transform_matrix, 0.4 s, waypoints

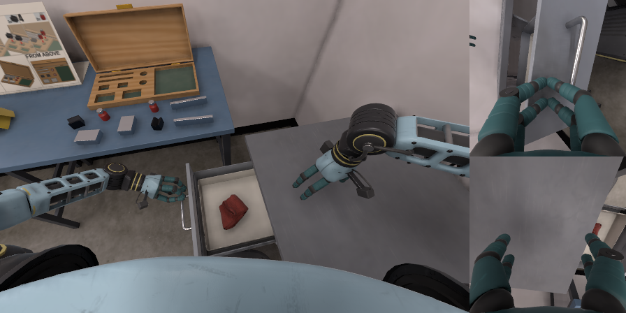R 337 -220 322, 0 0 -100, -43 90 0, 112, tips 19 -64 131, 19 64 131, -19 64 131, -19 -64 131. L 347 208 148, -2 -87 -49, -28 48 -83, 0, tips 19 5 131, 19 -8 130, -19 -7 130, -19 7 131. Base. Head 3 58. Camera 121 4 786, 52 3 -85, 5 -100 0
right matrix: -0.901 -0.433 0.000 0.337 -0.433 0.901 -0.003 -0.220 0.002 -0.003 -1.000 0.322; gripper: 0.112; thumb: 0.019 -0.064 0.131; index: 0.019 0.064 0.131; middle: -0.019 0.064 0.131; ring: -0.019 -0.064 0.131
left matrix: -0.959 -0.283 -0.024 0.347 -0.119 0.479 -0.870 0.208 0.258 -0.831 -0.493 0.148; gripper: 0.000; thumb: 0.019 0.005 0.131; index: 0.019 -0.008 0.130; middle: -0.019 -0.007 0.130; ring: -0.019 0.007 0.131
base: 0.000 0.000 0.000
head: 0.050 1.019

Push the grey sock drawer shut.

right matrix: -0.901 -0.433 0.000 0.336 -0.433 0.901 -0.003 -0.220 0.001 -0.003 -1.000 0.322; index: 0.019 0.063 0.131
left matrix: -0.959 -0.283 -0.024 0.354 -0.119 0.478 -0.870 0.182 0.258 -0.832 -0.492 0.149; thumb: 0.019 0.003 0.130; index: 0.019 -0.004 0.129; middle: -0.019 -0.003 0.129; ring: -0.019 0.004 0.129
base: 0.000 0.000 0.001
head: 0.050 1.017
